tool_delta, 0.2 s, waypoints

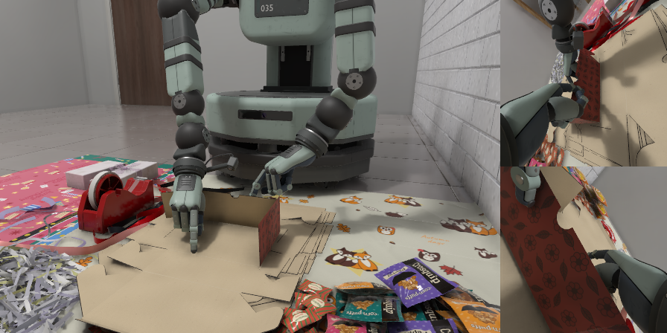R -109 299 595, 0 100 -6, -3 -6 -100, 0, tips 28 66 80, 24 93 102, 5 34 54, -8 32 49. L 55 243 629, -5 99 -9, 95 8 30, 0, tips 27 -65 79, 24 -91 102, 4 -34 54, -8 -31 49. Camera 307, 0 26 97, 100 0 0

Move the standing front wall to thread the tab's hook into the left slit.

R501492508506499499500t500499501i499478505m500500500r500500500 L502503500499499498500t500500500i494497499m500500500r500500500
